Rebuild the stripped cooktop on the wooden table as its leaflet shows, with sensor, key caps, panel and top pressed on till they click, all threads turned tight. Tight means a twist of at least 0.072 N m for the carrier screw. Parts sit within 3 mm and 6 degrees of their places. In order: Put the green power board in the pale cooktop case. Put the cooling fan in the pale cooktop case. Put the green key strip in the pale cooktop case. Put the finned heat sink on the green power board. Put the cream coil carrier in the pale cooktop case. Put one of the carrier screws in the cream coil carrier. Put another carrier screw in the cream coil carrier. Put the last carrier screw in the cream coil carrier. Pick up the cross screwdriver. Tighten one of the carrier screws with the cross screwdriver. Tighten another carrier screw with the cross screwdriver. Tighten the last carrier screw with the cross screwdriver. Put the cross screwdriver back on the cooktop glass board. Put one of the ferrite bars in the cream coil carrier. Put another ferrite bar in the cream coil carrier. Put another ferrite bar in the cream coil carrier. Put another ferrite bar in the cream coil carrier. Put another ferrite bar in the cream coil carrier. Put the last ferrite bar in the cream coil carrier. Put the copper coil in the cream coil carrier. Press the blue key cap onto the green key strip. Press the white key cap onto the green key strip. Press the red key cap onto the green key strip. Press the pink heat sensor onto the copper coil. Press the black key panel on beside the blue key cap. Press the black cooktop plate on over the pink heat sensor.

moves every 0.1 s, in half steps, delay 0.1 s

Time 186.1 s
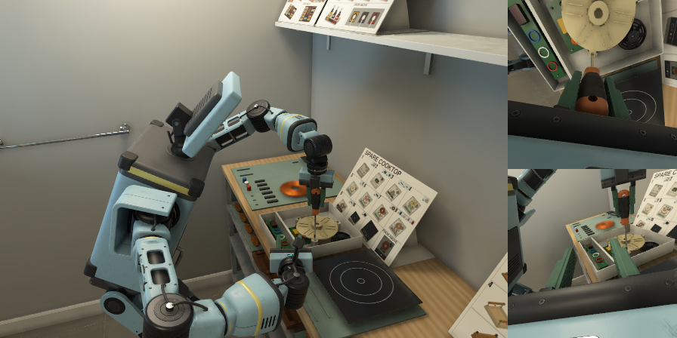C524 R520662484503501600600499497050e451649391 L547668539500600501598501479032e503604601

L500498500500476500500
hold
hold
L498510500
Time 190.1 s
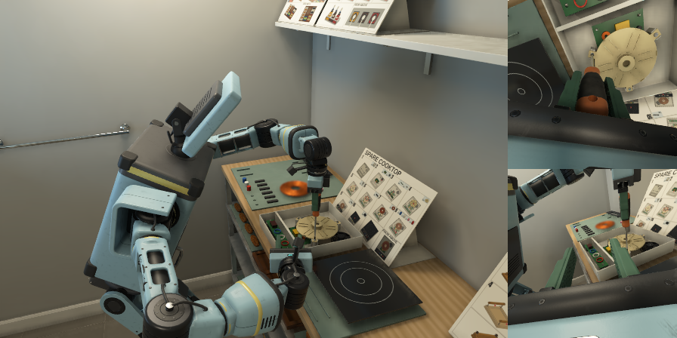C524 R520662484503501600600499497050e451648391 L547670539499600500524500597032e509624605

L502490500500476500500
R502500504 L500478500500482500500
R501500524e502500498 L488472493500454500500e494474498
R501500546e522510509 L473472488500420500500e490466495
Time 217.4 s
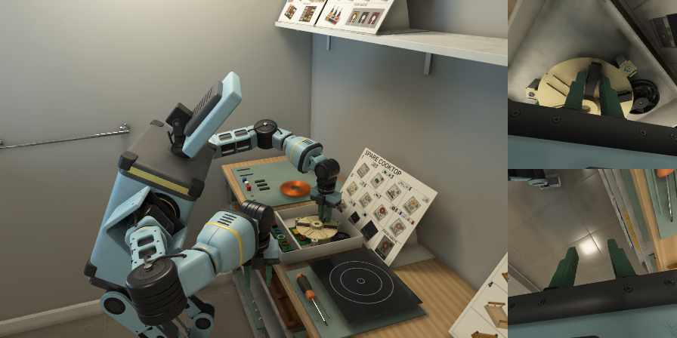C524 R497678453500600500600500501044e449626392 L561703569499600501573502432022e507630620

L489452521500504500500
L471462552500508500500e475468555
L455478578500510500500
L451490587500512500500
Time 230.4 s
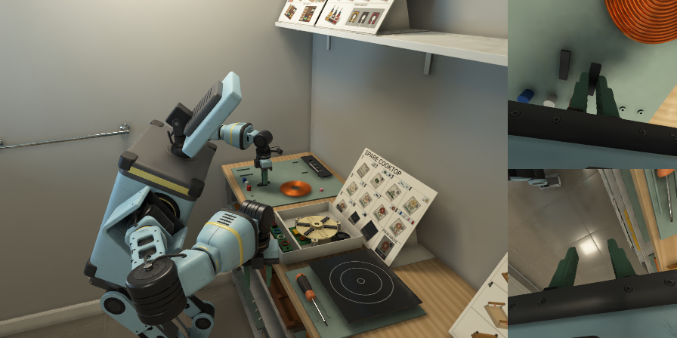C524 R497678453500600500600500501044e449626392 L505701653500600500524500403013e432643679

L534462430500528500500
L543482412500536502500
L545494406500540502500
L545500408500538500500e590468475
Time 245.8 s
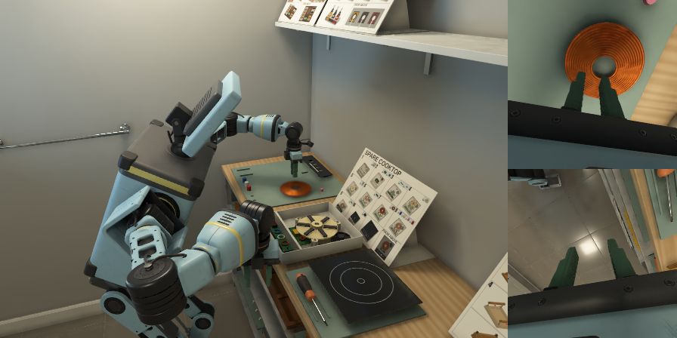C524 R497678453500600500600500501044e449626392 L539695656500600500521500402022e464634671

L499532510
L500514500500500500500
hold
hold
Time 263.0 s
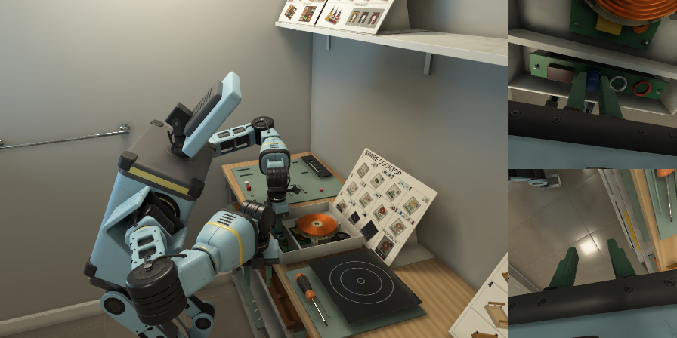C524 R497678453500600500600500501044e449626392 L514701553500600500529500404018e505629627

hold
hold
L500486502
L500462506
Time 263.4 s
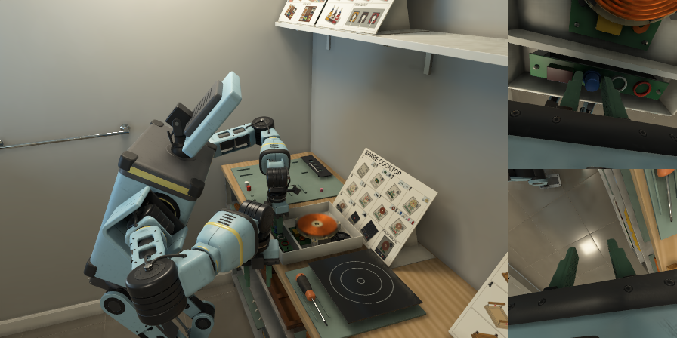C524 R497678453500600500600500501044e449626392 L514702553500600500529500404028e505629627

L492456528
L482472563
L477486591
L474496599
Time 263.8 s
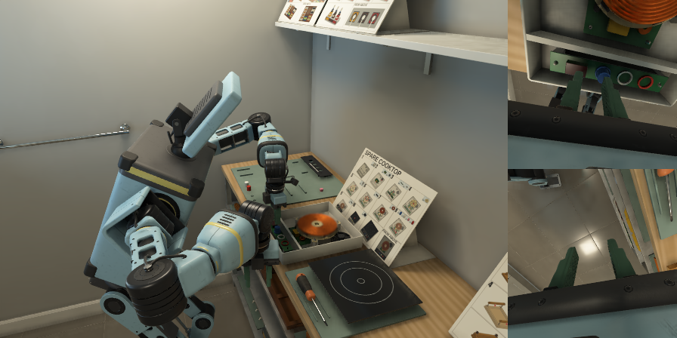C524 R497678453500600500600500501044e449626392 L512694560500600500529500404028e500625635

L472500601e435506590
L472500601e421504588
L474500601
L474502601
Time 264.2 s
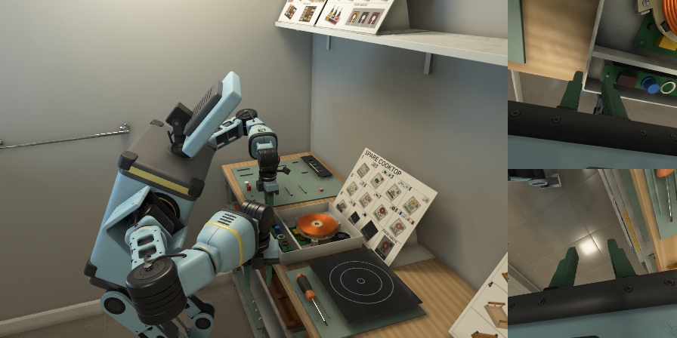C524 R497678453500600500600500501044e449626392 L506694582500600500529500404028e485627655

L474500601
L472500601
L472500601
L474500599
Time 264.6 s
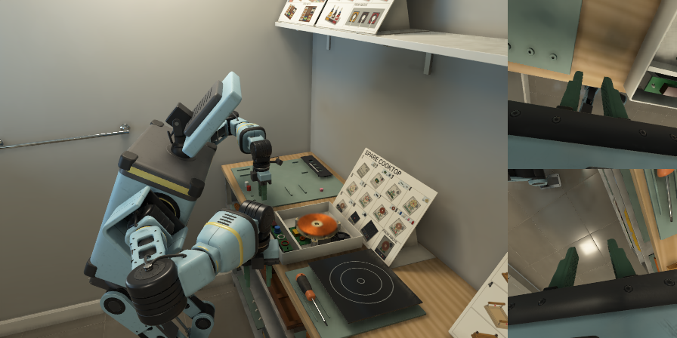C524 R497678453500600500600500501044e449626392 L500694604500600499529500404028e463633672

L474500601
L472500601
L472500601502500500500
L474500603e402536502
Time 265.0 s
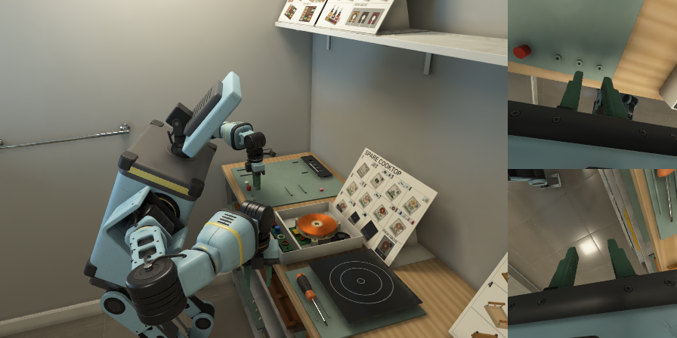C524 R497678453500600500600500501044e449626392 L494694626499600499529499404028e438641679

L474500601e414536497
L474500599e426532492
L474502599e432524490
L477506595e445522489
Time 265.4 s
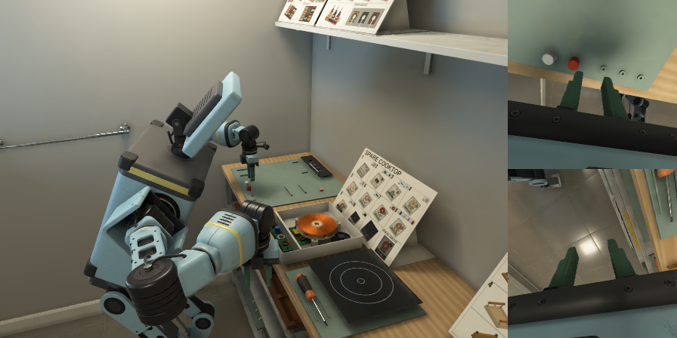C524 R497678453500600500600500501044e449626392 L488694648500600499528499404028e418648679

L482516573
L490530541
L497530516
L500516504
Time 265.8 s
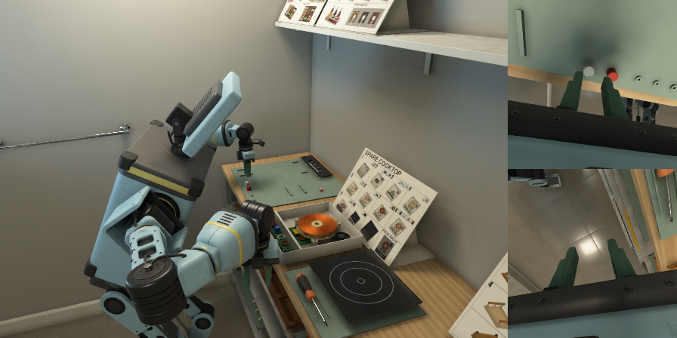C524 R497678453500600500600500501044e449626392 L484698664500600499528499404028e409651677

hold
hold
L496512498500498500504
L490526497
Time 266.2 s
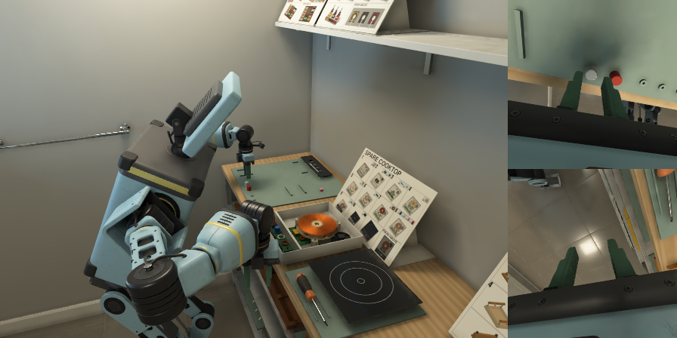C524 R497678453500600500600500501044e449626392 L484700665500600500528500404028e408651677

L492530498
L498530500
L500528500e496504500
L500524500e498510498
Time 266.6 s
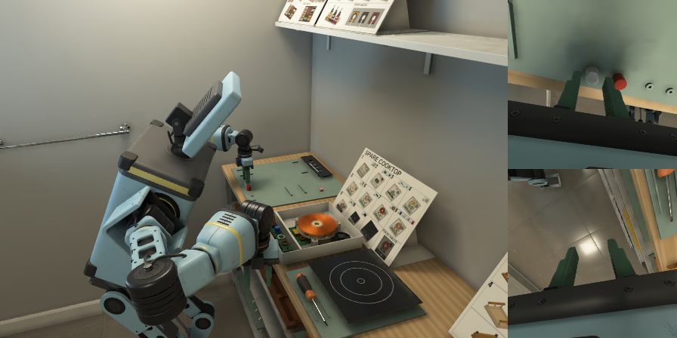C524 R497678453500600500600500501044e449626392 L482706664499600500529500404032e407651676

L500514500500500498500e498506498
hold
L498502500
hold
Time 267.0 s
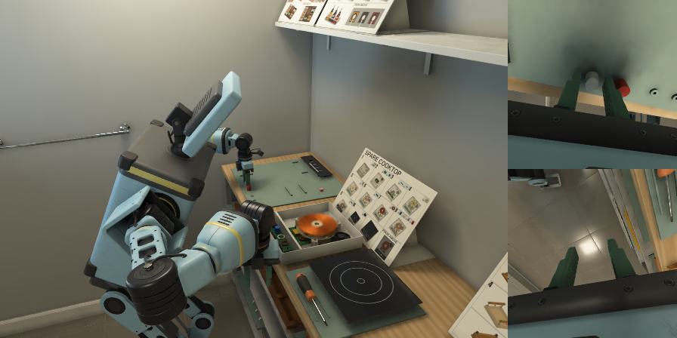C524 R497678453500600500600500501044e449626392 L483709664500600499529499404032e406652676

L500500500500500500468
hold
hold
hold
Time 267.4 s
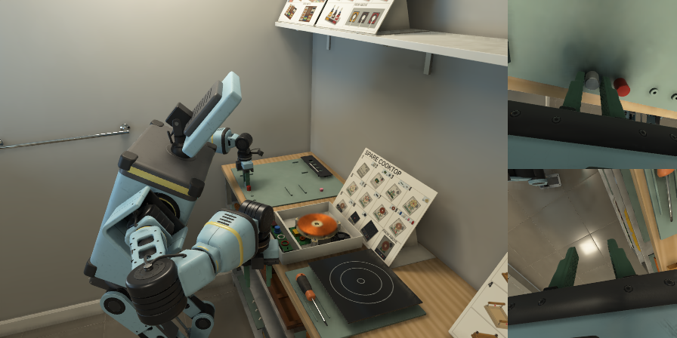C524 R497678453500600500600500501044e449626392 L482709664500600499529499404019e406652676

L500496500
L500472500
L500446496
L505430482
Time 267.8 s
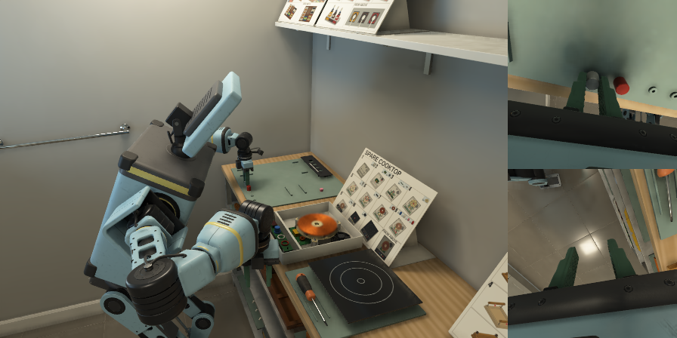C524 R497678453500600500600500501044e449626392 L483707664500600500529499404018e406652676

L510426465e528494508
L520450435e547492511
L527476409e561482514
L530492398e575472512
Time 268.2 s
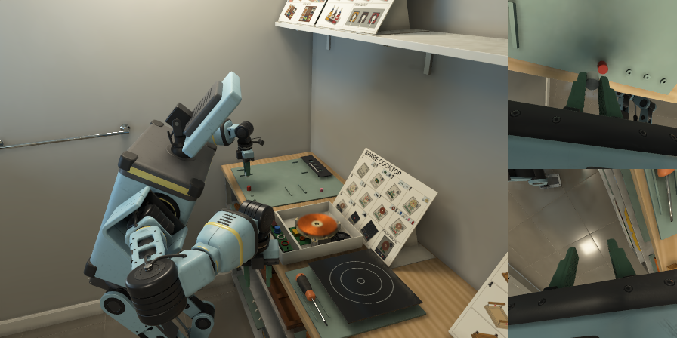C524 R497678453500600500600500501044e449626392 L485693656500600500529500404018e412651677

L530498396
L528500395
L530502396
L530502396
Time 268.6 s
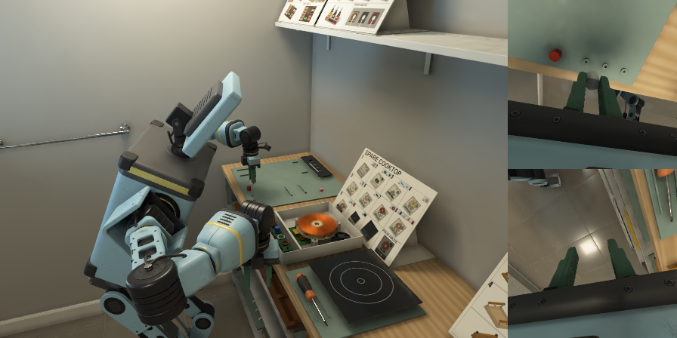C524 R497678453500600500600500501044e449626392 L491691633500600501529501404018e430643680

L530500396
L530500394e620458467
L530500396e613458454
L530500398e611462444
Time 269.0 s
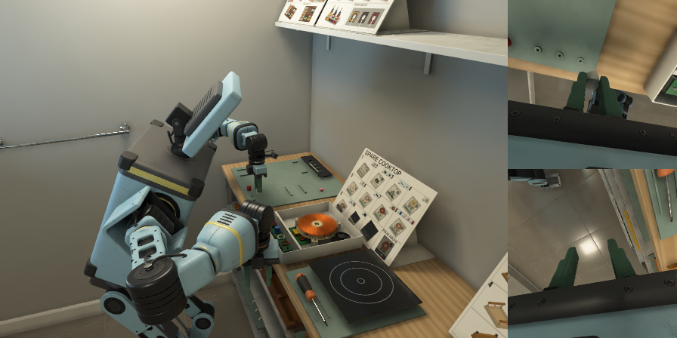C524 R497678453500600500600500501044e449625392 L498691610500600501529501404018e456634675

L530500396e610470432
L530500396e603472422
L530500396e593474417
L530500396
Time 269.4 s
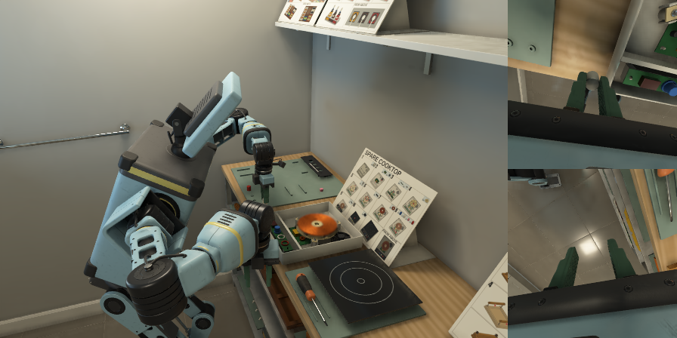C524 R497678453500600500600500501044e449626392 L504692587500600501529501404018e480627660

L530500396
L530500396
L530500398e558494401
L528500399e548494405
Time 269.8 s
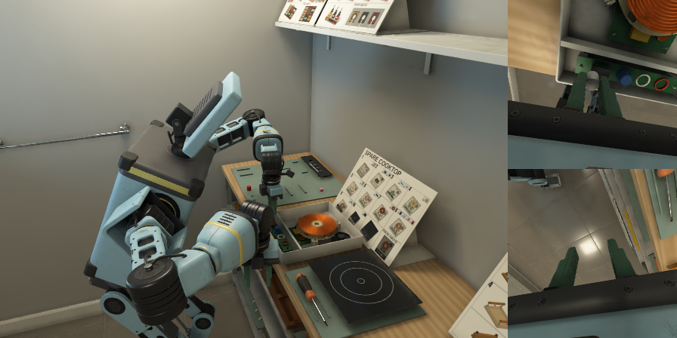C524 R497678453500600500600500501044e449626392 L511691564500600501529501404018e498624639

L527502407e537496410
L520518433
L510530463
L505522486
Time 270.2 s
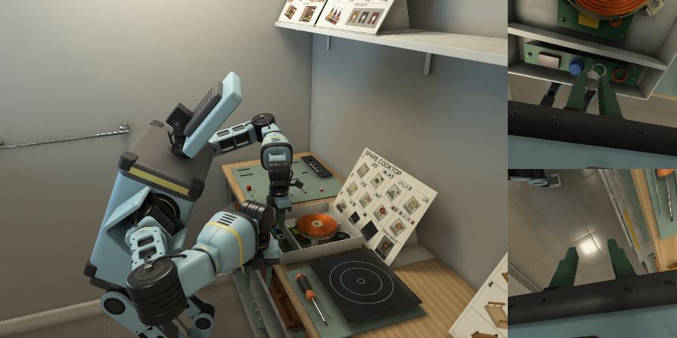C524 R497678453500600500600500501044e449626392 L517693545500600501530501404018e506624619

hold
hold
hold
L500514500
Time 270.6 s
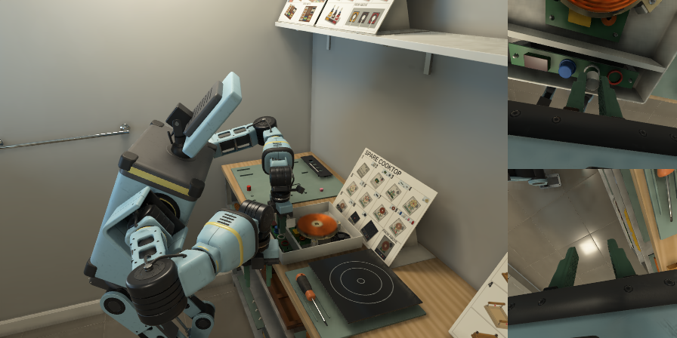C524 R497678453500600500600500501044e449626392 L517696543501600501530500404018e507626618

L498524500
L498518500
L500506502
hold
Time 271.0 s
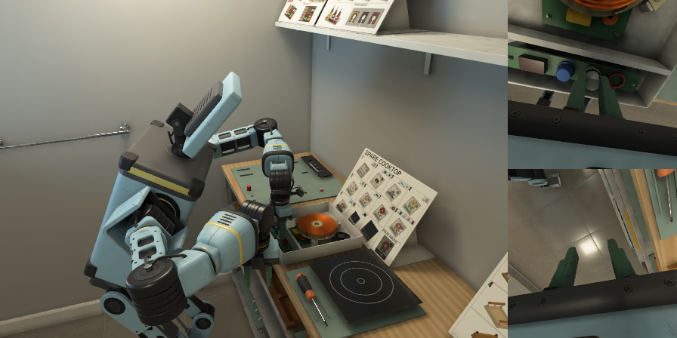C524 R497678453500600500600500501044e449626392 L517699543501600500529500404018e508628617

L500500500
hold
L500504500
L500510500
L500512500
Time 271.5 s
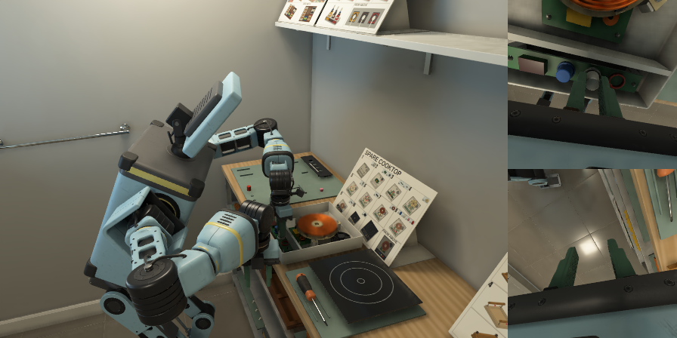C524 R497678453500600500600500501044e449626392 L517700543501600501529500404018e508628617

L500512500
L500514500
L500518500
hold
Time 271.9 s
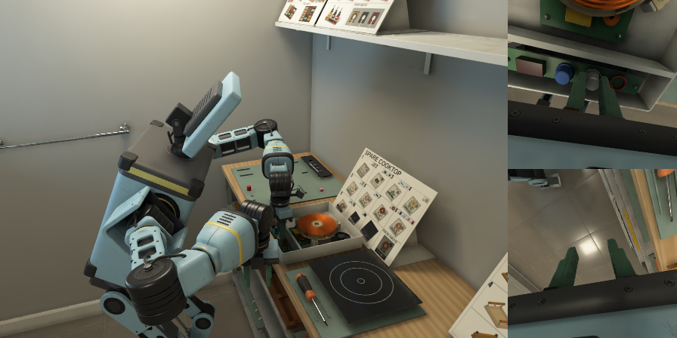C524 R497678453500600500600500501044e449626392 L517701543501600501529500404018e508629617

hold
L500510500
L500504500
L500500500
L500496500
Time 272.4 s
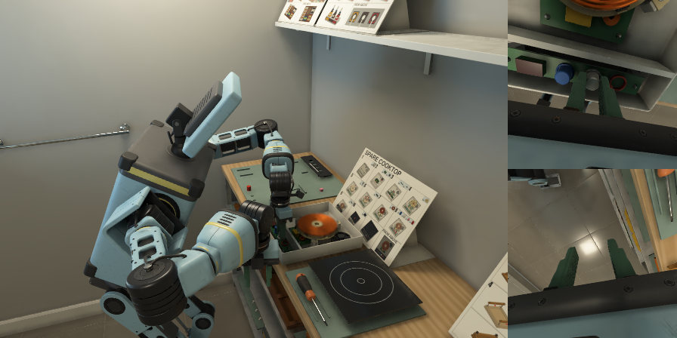C524 R497678453500600500600500501044e449626392 L517701543501600501529500404018e508629617

L500494500
hold
hold
hold
L500504500
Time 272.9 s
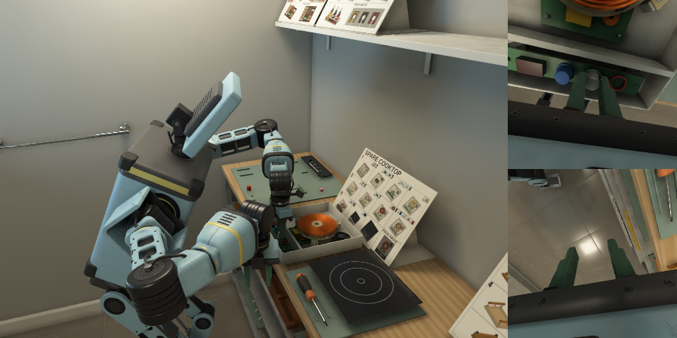C524 R497678453500600500600500501044e449626392 L517700543501600500529500404018e508628617

L500508500
hold
hold
L500502500500500500510
hold
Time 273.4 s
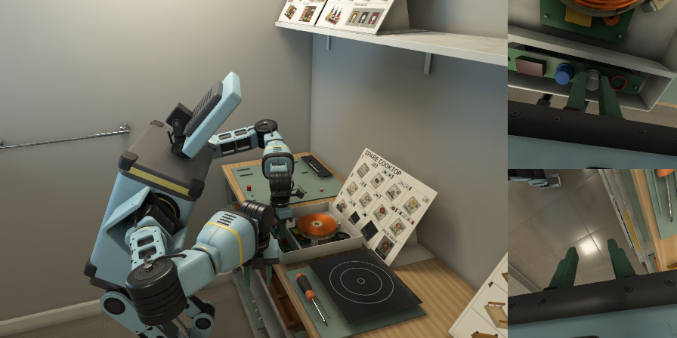C524 R497678453500600500600500501044e449626392 L517701543501600501529500404018e508629617

hold
hold
L500496500
L500476504
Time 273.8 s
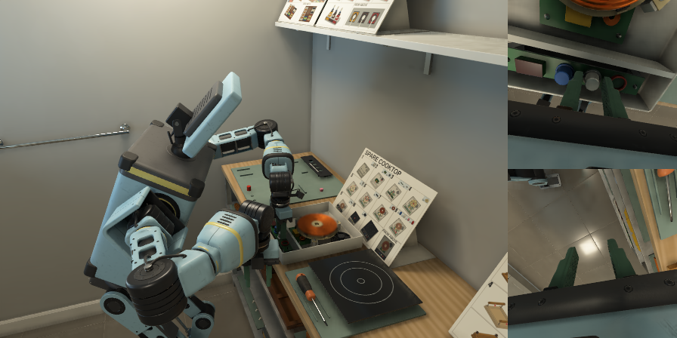C524 R497678453500600500600500501044e449626392 L517701543501600501529500404028e508629617

L497456514e491472512
L487462545e481470545
L479480579
L475492595
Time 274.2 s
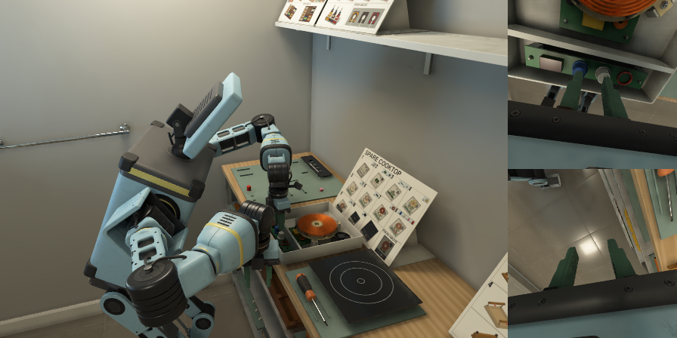C524 R497678453500600500600500501044e449626392 L515694550501600501529500404028e505624622

L474498601
L472502599
L472500599e437504587
L474500599e427502586
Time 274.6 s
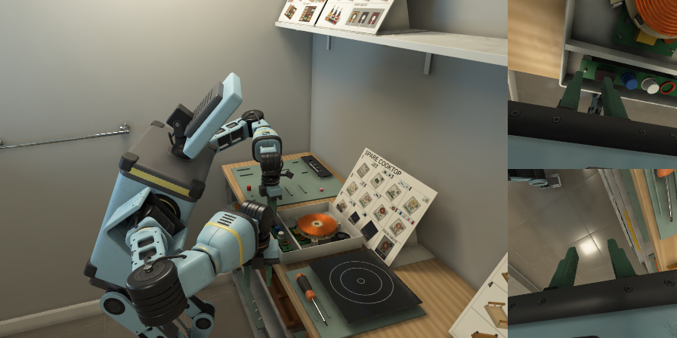C524 R497678453500600500600500501044e449627392 L509694572501600500529500404028e495626644

L474500599
L472502601
L474500599
L472500599
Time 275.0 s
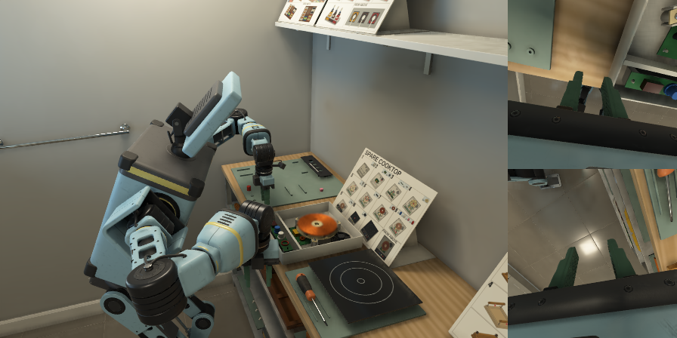C524 R497678453500600500600500501044e449626392 L503694594501600500529500404028e476628663

L472500599
L474500601
L474500599
L474500599
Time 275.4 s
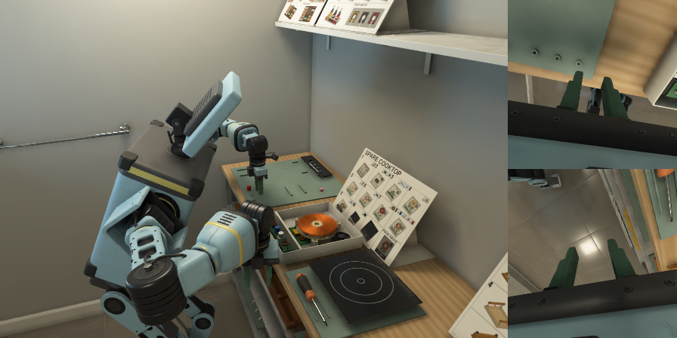C524 R497678453500600500600500501044e449626392 L497694616500600499529499404028e452636676

L474500601
L472500601e400538504
L472500601e412540497
L475504595
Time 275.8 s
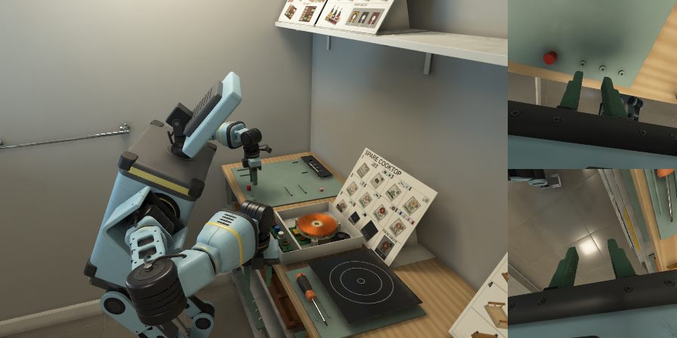C524 R497678453500600500600500501044e449626392 L491694638500600499529499404028e428644680

L479510585
L487524557502500502500
L492532528
L497524510
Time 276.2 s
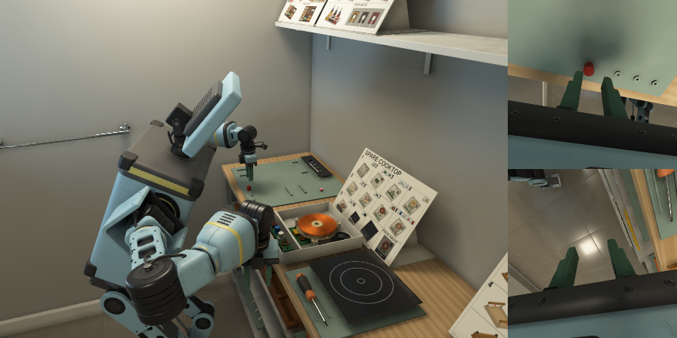C524 R497678453500600500600500501044e449626392 L487697653500600499529499404028e415649678

hold
hold
hold
L496512496500500500504
L492526496500502500500
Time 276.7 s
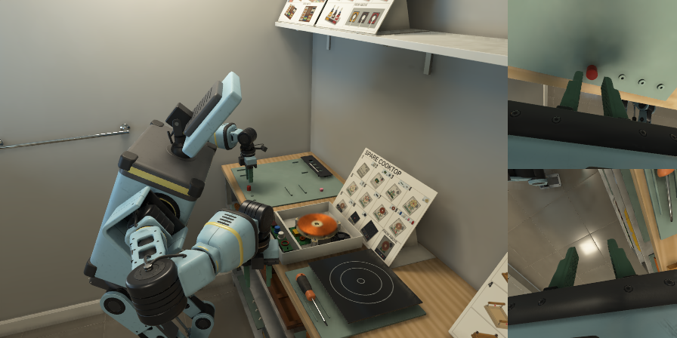C524 R497678453500600500600500501044e449626392 L487699654500600500529500404028e414649678

L494532498e492510498
L498532498e494508500
L500530500
L498526500
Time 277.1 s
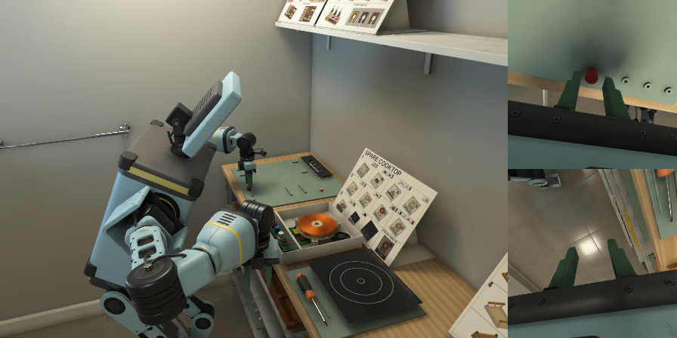C524 R497678453500600500600500501044e449626392 L486706653500600500528500404032e412650678

L500514500
hold
hold
L500500500500500500468
hold
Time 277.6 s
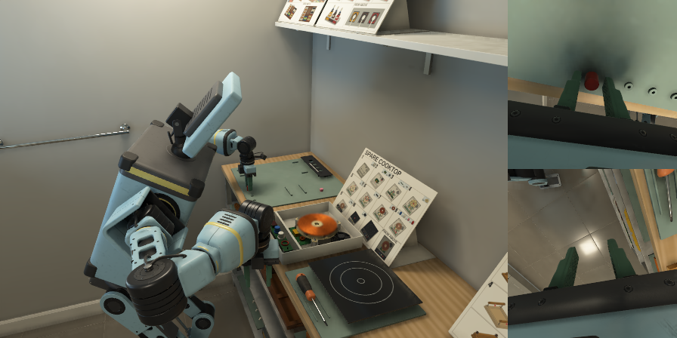C524 R497678453500600500600500501044e449626392 L485709653500600500528500404032e413650678

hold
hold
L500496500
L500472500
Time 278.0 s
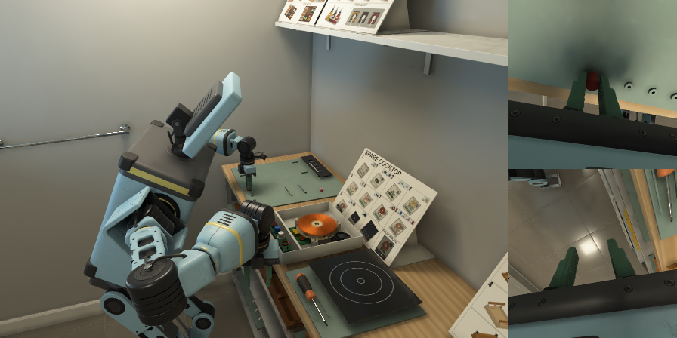C524 R497678453500600500600500501044e449626392 L485709653500600500528500404018e413650678

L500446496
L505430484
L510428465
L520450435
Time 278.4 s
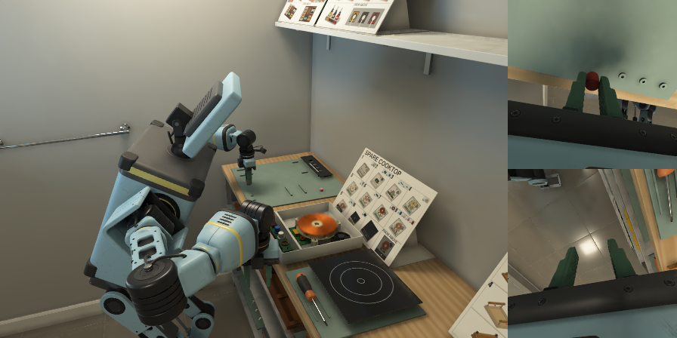C524 R497678453500600500600500501044e449626392 L486699652500600500528500404020e413649678

L527474411
L530490402
L528498399
L528502395
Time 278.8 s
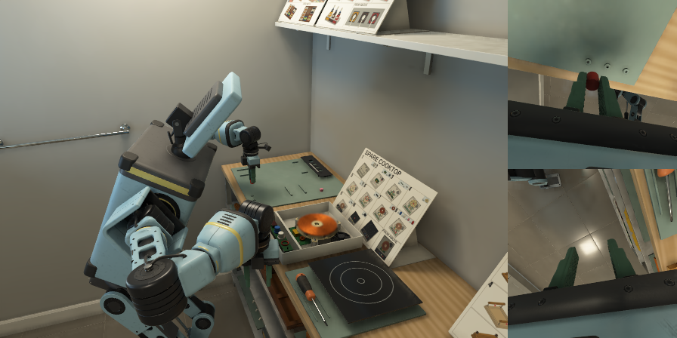C524 R497678453500600500600500501044e449626392 L491692634499600501528501404018e429643680

Re498500500 L530502396e611456478
L530500396
L530498398
L530500396
